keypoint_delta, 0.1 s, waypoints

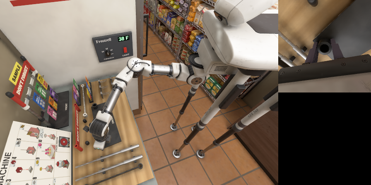R -215 760 234, -14 99 0, 13 2 99, 34. Base. Camera 1683, -1 78 63, 100 1 0

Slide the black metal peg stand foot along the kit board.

R524493505504499529493499462 B500500500
